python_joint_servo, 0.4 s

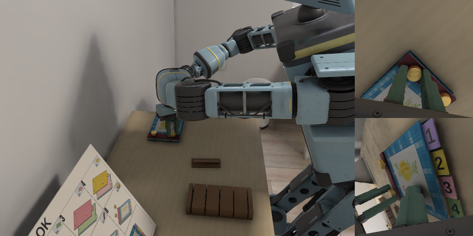R joints 84 51 -87 87 -47 40 8, 521 -164 828, 12 82 -57, -7 -56 -82, 0. L joints 106 -1 -104 71 -93 75 -162, 502 -52 838, 1 1 -100, 81 58 1, 21. Torso joints 440. Base. Camera 270 978 1537, 17 -84 -52, -98 -19 -2
right.servo_j([1.461, 0.885, -1.525, 1.517, -0.828, 0.697, 0.142])
right.gripper.move(0.000)
left.servo_j([1.847, -0.009, -1.814, 1.237, -1.622, 1.307, -2.819])
left.gripper.move(0.021)
torso.move(0.440)
base.move(0.000, 0.000, 0.000)

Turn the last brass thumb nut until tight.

right.servo_j([1.461, 0.881, -1.532, 1.514, -0.835, 0.695, 0.147])
left.servo_j([1.847, -0.011, -1.814, 1.234, -1.621, 1.308, -2.836])
left.gripper.move(0.031)
